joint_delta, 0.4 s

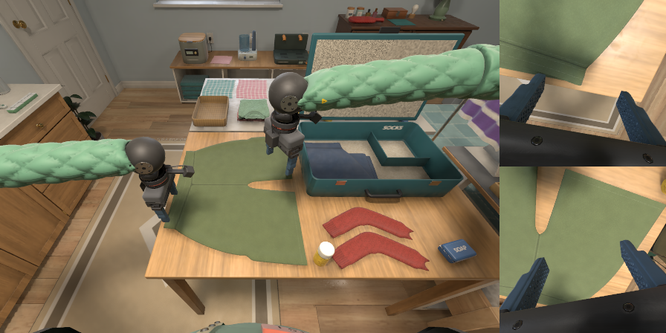R joints 97 42 -103 128 -90 81 -34, 553 -84 1059, 0 0 -100, -86 -50 0, 86. L joints 75 64 -95 138 72 -83 -15, 475 245 946, 1 0 -100, -100 1 -1, 86. Torso joints 746. Base. Head 0 48. Camera 114 3 1509, 68 0 -74, 0 -100 0

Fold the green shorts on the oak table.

R456523468552424478668492 L481494491492478512503492 B500500500
